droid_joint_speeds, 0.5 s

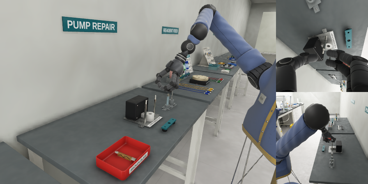R joints 144 38 -122 133 -54 2 55, 664 -105 993, 49 20 -85, -59 80 -15, 21, tips 0 -23 159, 15 21 160, -15 21 160. Torso joints 464. Camera 715 891 1289, 7 -95 -31, -99 -9 4

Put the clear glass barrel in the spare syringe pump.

[0.04, 0.26, -0.06, -0.09, -0.35, 0.55, -1.00, 0.86, 0.000, 0.000, 0.000, 0.000, 0.000, 0.000, 0.000, 0.000, 0.000, 0.000]
